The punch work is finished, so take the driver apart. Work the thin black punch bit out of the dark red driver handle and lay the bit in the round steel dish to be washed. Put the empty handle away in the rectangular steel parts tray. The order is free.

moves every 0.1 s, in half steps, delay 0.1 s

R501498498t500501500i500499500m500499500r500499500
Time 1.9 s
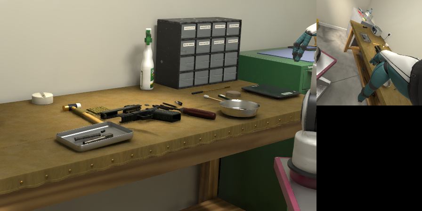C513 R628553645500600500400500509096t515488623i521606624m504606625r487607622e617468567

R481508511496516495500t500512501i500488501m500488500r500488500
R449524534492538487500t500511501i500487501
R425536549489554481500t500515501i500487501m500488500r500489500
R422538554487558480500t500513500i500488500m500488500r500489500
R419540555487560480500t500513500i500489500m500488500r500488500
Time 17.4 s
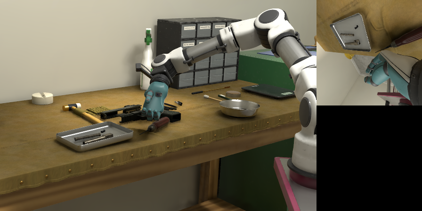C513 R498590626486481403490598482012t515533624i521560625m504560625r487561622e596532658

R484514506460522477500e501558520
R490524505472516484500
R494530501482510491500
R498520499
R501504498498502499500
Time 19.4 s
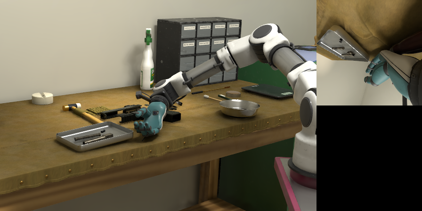C513 R493601626465467413504593463012t515533624i521560625m504560625r487561622e594545662

hold
R499526490
R497528486
R497528486
hold
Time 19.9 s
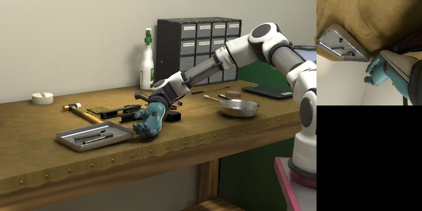C513 R492602624465468412504593464011t515533624i521560625m504560625r487561622e593544662

R504524498
Ri500501500
hold
R502520494
R500516488
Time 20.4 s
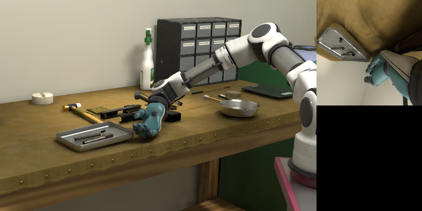C513 R492602624465468412504593464011t515533624i521560625m504560625r487561622e593544662

R498510484
R497504479e504558517
R498490482
R500466496t500499500i501502500m500501500r500501500
R506450499499496509500t500487500i501515500m500513500r500513500
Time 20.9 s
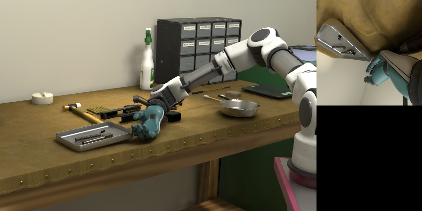C513 R491601622466461414502591458012t515533624i521561625m504560625r487561622e593548663

R509450497511490512500t500481500i501522499m500518500r501513500
R516458494525484516500i500517500r501511500
R520470491536478521500i499507500m500509500r500509500e501452484
R523480494543474525500
R524486496546472528500i500499500
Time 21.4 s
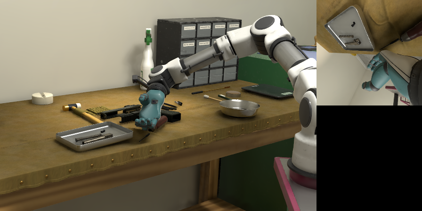C513 R495592620483476404493597477049t515515624i521581625m504579625r488577622e594537660

R524490499549472527500i500499500
R525492502549472527500
R524494506551472528500
R522496510549472527500e517446470
R520496513551472528500e521448471
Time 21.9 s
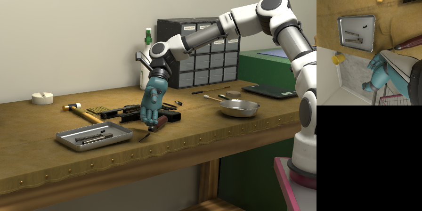C513 R502593622509521403469594517050t515514624i521579625m504580625r487579622e595521652

R518498516550472530500
R517498521550472530500
R515500524549472527500
R512502529549472527500
R510504535549472527500
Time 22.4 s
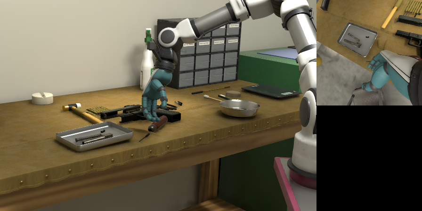C513 R507595629521565427440568543050t515514624i521579625m504580625r487579622e601507643

R508510546551472528500e523466472
R507514552551474528500e522472476
R504516557549474527500
R500516559549474527500
R498516563551472528500
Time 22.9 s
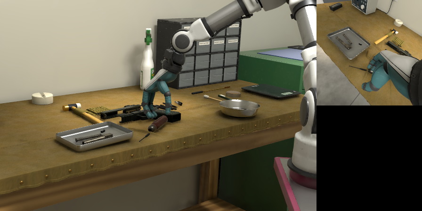C513 R508600644514594469416528546050t515514624i521579625m504580625r487579622e607498636

R495510563551472528500
R497504546536480521500
R500498519517490511500
R502498504
hold
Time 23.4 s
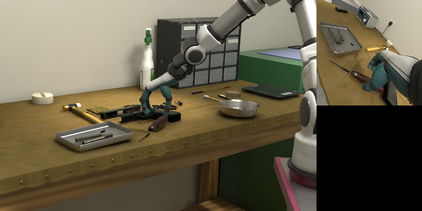C513 R506603657500600500406500535050t515514624i521579625m504580625r487579622e603490627

hold
R501498498
R500514500500498500500
R500530500500496500500
R500536500500496500500
R500534500502496501500
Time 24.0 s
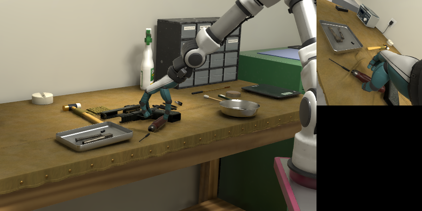C513 R506607657500600500406500534050t515514624i521579625m504580625r487579622e600491628

R500530500
R501522498
R503512499
hold
hold
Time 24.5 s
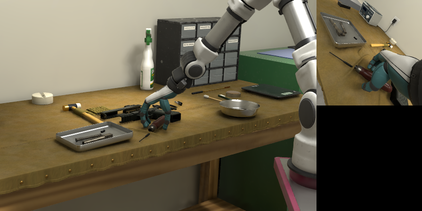C513 R506614658500600500405500532050t515514624i521579625m504580625r487579622e591492625

Rt500505500i500495500m500495500r500495500
hold
Rt500505500i500495500m500495500r500495500
Rt500504500i500495500m500495500r500494500
Rt500504500i500495500m500495500r500494500
Rt500504500i500495500m500495500r500494500
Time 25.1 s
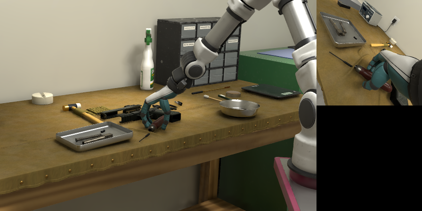C513 R506614658500600501405500532039t515520624i521573625m504574625r487573622e591491625

Rt500504500i500495500m500495500r500494500
Rt500504500i500495500m500495500r500494500
R502496497t500505500i500495500m500495500r500494500
Rt500502500i500495500m500495500r500499500
Rt499500500i500499500m500495500
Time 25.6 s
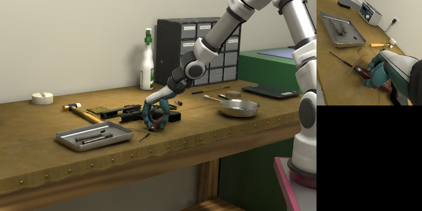C513 R506614658500600501405500532027t515524625i521566625m504566625r487565622e591491625

Rt500508498i500497499m500499499r500498499
Rt501516496i500494498m500498498
Rt502521494i500491497m500497498r501497499
Rt501519495m500495498
Ri499490497r501497499
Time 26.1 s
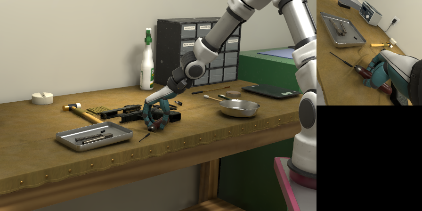C513 R506614658500600501405500532024t516526624i521565625m504565625r487564622e591491625

Rr500497499
hold
hold
R494476494
R484454487500502500500
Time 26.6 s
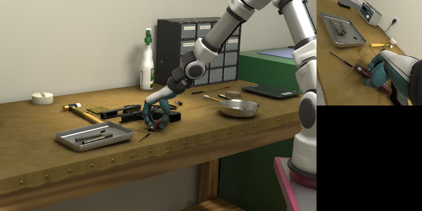C513 R506614658500600501405500532023t516526624i521565625m504565625r487564622e591491625

R470444480500506500500
R454448468500508500500e490490482
R436458456500510500500e457488467
R427472455500510500500e433488457
R418484450500510500500e418494450
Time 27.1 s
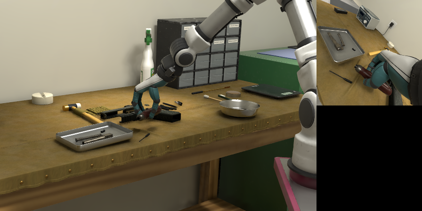C513 R495603652500600500407500537023t516526624i521565625m504565625r487563622e591489622

R415490447502512501500e414500449
R414496445502512501500e419508455
R418496447500512500500t499517495e426514464
R413496446500512500500e428520468
R417496448502510501500e434524474
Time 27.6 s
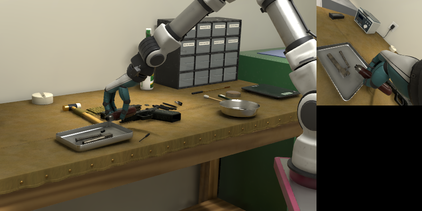C513 R472602638500600500412500547023t516526624i521565625m504565625r487563622e571490610

R422500452502508501500
R429502454502508501500
R440510461
R455518471500504500500
R470522480
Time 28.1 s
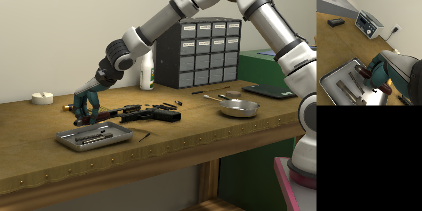C513 R452603626500600500416500554023t516526624i521565625m504565625r487564622e555496604

R484524487
R494514494
R499502497502500501500
hold
hold
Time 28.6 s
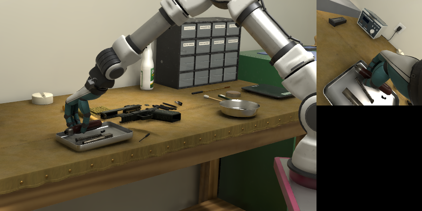C513 R447609624500600500416500554023t516526624i521565625m504565625r487564622e549500603

hold
hold
hold
R504494498
hold
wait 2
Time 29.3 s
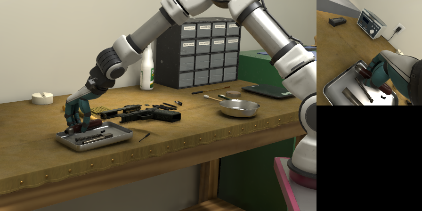C513 R447608624500600501416500554023t516526624i521565625m504565625r487564622e549500602

R501500498
R501502498
R501504498
R504504498
R502506497
R501506498
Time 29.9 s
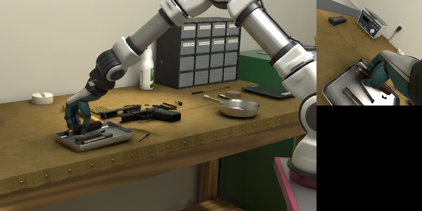C513 R447610624500600500416500554023t516526624i521565625m504565625r487564622e549501602

R501506498
R502496497
R502492497
hold
hold
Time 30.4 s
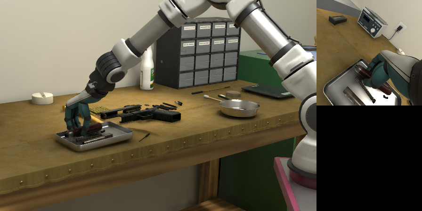C513 R447611624500600500416500554023t516526624i521565625m504565625r487564622e548501602

Rt498517496i500489497m501494498
hold
Rt499514496i500491497m500495498r500498499
Rt500507498i500497499m500498499r500499500
Rt501500500i500502500m500501500r500501500
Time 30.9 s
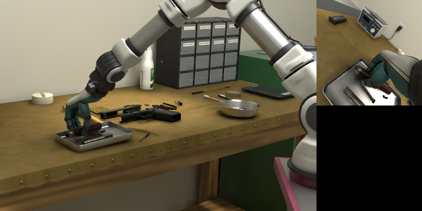C513 R447611624500600500416500554024t515525625i521564625m504564625r487564622e548501602

Rt501498500i500504500m500503500r500503500
Rm500503500r500503500
hold
Ri500502500m500503500r500504500
R506482499
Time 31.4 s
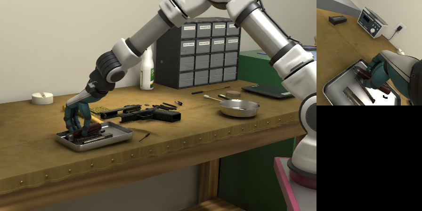C513 R447611624500600501416500554029t516523624i521568625m504568625r487567622e548501602

R508464498
R522454502
R540458509t499500500
R562470519
R580482523
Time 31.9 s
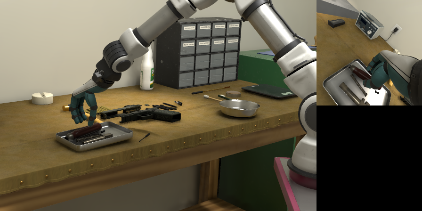C513 R453603625500600501416500554031t515523624i521570625m504570625r487570622e554496602

R563492517
R529494507
hold
hold
hold
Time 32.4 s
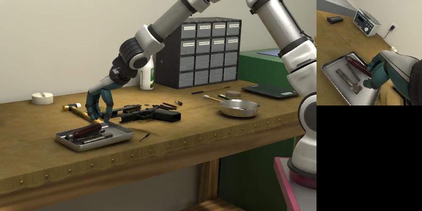C513 R463601629500600501416500554031t515523624i521570625m504570625r487570622e562490600

Rt500498500i499504501m500498499
Rt500489502i498515503m500486490r501493497
Rt500476501i496526501m501478474r502474479
Rt500471499i495526498m502477457r502471461
Rt501475497i496521496m502488462r501481455
Rm501496480r501494469
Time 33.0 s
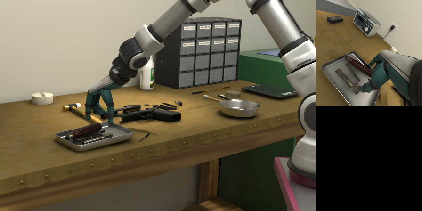C513 R463601629500600501416500554053t515502626i517594627m505547598r489546601e562490600

Rm500499493r501501485
Rm500500496r500500492
R504498498t500503501i500497501
R521500504500496500500t500511501i500489501
R543500511500490500500i500489501e527490513
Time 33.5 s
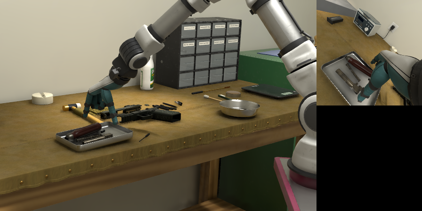C513 R463602629500600501416500554071t516488623i515605624m506543575r490540567e562490600

R557500515500488500500t500512500i500487498e535486513
R561504516500488500500t500509496i500487489e535484508
R560504515500488500500t500511490i501486483e531486503
R563504517500490500500t500512483i501489485
R560504515500490500500t500509486i501490493
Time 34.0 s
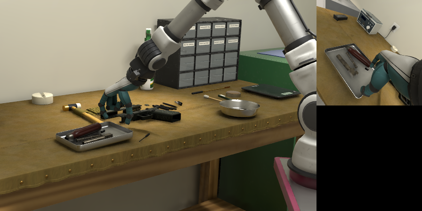C513 R477603633500600501411500546040t516507621i516581615m506544574r490540566e570486602

R558506514498490499500t501511491i501490498
R555510514498492499500t501511497i501489500e505492484
R551512514500494500500t501510499i501495500e486492462
R542514506500494500500i500499500e481496466
R540518509t499499499i500498499e485502483
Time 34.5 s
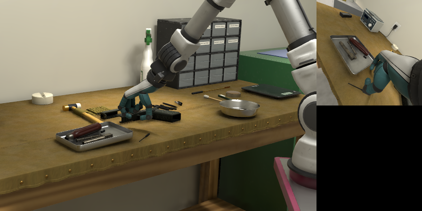C513 R491606637500600500408500539016t517524607i517566608m506544574r490540566e573482597

R535520508t500500499i500498500e487504491
R533518507t500501500e489504495
R524512506t501503500e492504497
Re496502500
Rt501503499i501495498m500500499r500500499
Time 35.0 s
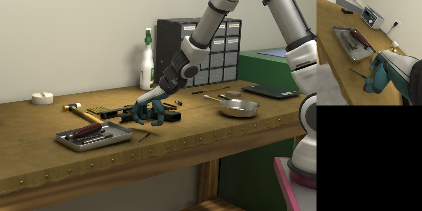C513 R500611639500600500407500537012t517527606i517565608m506543574r490540566e570483594

Rt500501500i500499499m500500501r501500500
Rt500503499i500496498m500500499r500500499
Rt500500501i500502501m500500501r500500501
R502502497i500502501
R503516499
R503528499
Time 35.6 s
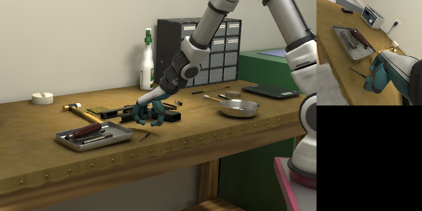C513 R500611639500600500407500537009t518529606i518564607m506543574r490540566e569483594

R501530498
R501524498502502501500
R503518499
R502510497
R504504498
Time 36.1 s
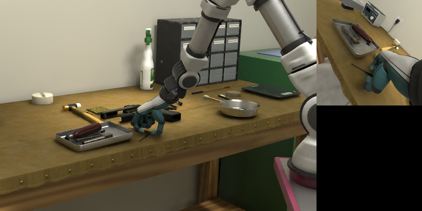C513 R500619640500600500408500538010t518529606i518565608m506543574r490540566e562487593

hold
R501496498
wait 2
Rt500504500i500497500
Rt500505500i500495500
hold
Ri501495500
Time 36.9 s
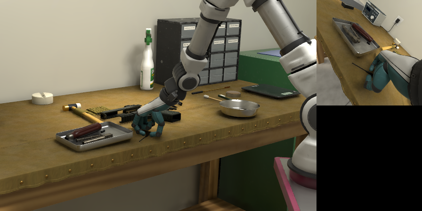C513 R500620640500600500408500538005t518533607i518562608m506543574r490540566e561487593

Ri501495500
Rt500501500i501495500
Rt500502500i500495500
Rt500503500i500495500
Rt500503500i500496500
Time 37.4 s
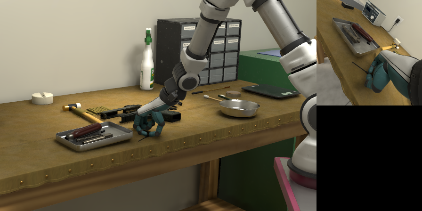C513 R500619640500600500408500538000t518535607i519555608m506543574r490540566e561487593

R501498498t500501500i500499500
Rt500501498i500498498m500500499r500500499
R501500498t500503497i501496497m500500497r500500497
hold
Rt501504498i501496498m500500497r500500497
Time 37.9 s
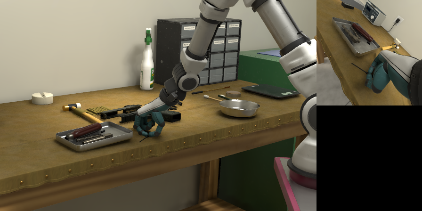C513 R500620640500600500408500538000t517536606i519553608m506543572r490540564e561488593

R502498497m500500497r500500497
Rm500500497
R501500498m500500497r500500497
hold
Rt500504499m500500497r500501498
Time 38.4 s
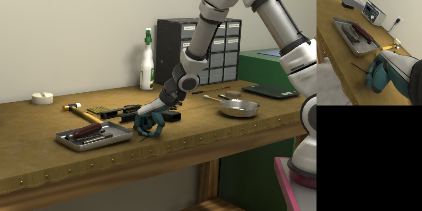C513 R500620640500600500408500538000t518536606i519552607m506543568r490540560e560488593

hold
hold
Rm500501498r500501498
hold
hold
R503490499
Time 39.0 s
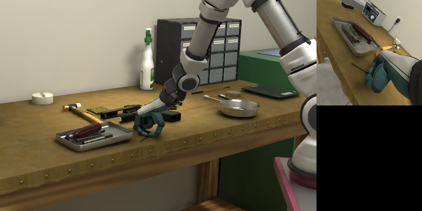C513 R500620640500600500408500538000t518536606i519552607m506544564r490542557e560488593

R503480499
R508466503
R513456509500502500500
R530448524500504500500
R547450538497506501500
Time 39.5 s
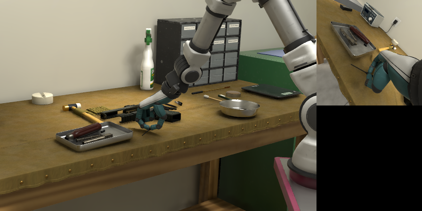C513 R502613642500600500408500539000t518536606i519553608m506544564r490542557e566484594

R563454553497508501500
R572462561499510502500
R576474566499510502500
R581486569497510501500
R582492572497510501500
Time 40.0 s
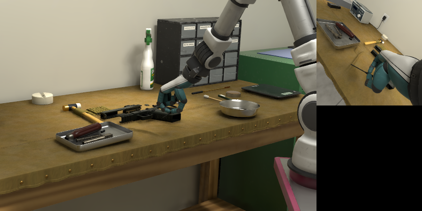C513 R519604657499600499411500546000t518536606i519553608m506544564r490542557e582479598

R585494571500512500500
R583494570500512500500
R582494572500510500500
R584494573499510502500
R583494570497512501500
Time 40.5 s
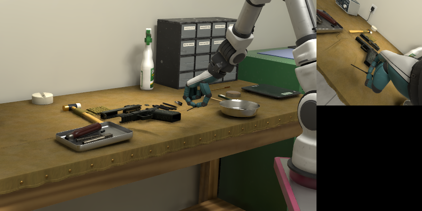C513 R543603678498600497417500556000t518536606i519553608m506544564r490542557e589481607

R585494571500512500500
R581494569500510500500
R583494570499510502500
R584494573499510502500
R580498568499510502500
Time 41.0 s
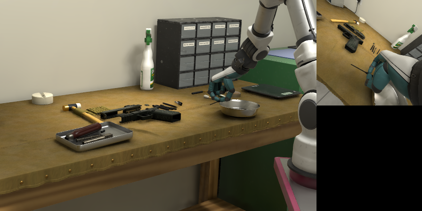C513 R564603696497600496422500563000t518536606i519553608m506544564r490542557e592484614

R576502566500510500500
R574514562500506500500
R567524558500504500500
R554532545
R540534531
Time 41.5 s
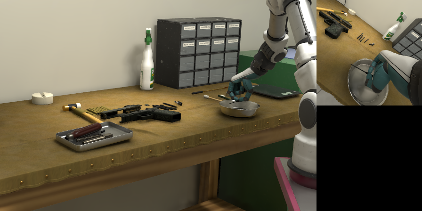C513 R583607713496600495426501568000t518536606i519553608m506544564r490542557e596492627

R524538518
R512534508
R504520500
R502506497
hold
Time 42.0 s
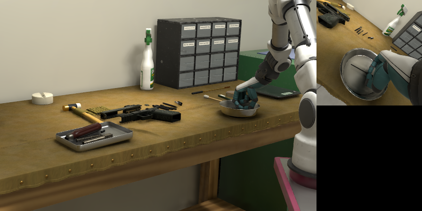C513 R587615717496600495426500568000t518536606i519553608m506544564r490542557e598498635

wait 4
R499496497
hold
hold
Rt501503499
hold
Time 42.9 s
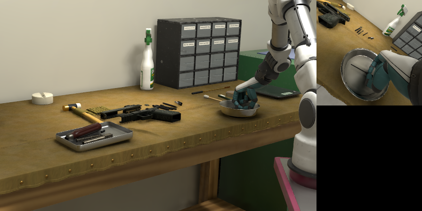C513 R587615717496600495426500568000t518536606i519553608m506544564r490542557e598498635

R501498498
R501504498
R501508498
R502508497
R501496498
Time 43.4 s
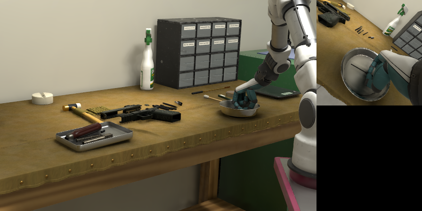C513 R586617717496600496426500568000t518536606i519553608m506544564r490542557e598499635

hold
hold
hold
R502496497
hold
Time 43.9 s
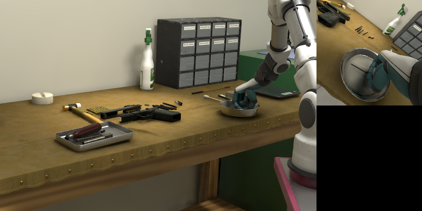C513 R586616717496600495426500568000t518536606i519553608m506544564r490542557e598499635

hold
Rt500501499i500499499
Rt500499500i500501500
Rt500497500i500503500
Rt500495501i500505500
Rt500493501i499509500m500499504r500499503
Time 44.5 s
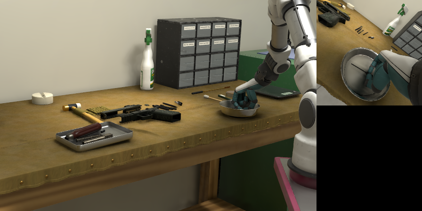C513 R586616717496600495426500568000t518535606i519554608m506544564r490542557e598499635

Rt500497500m500500506r500499505
Rm500500506r500498506
Rm500500506r500499506
R502480497i499500500
R502460497t499497500i499504500m500500503
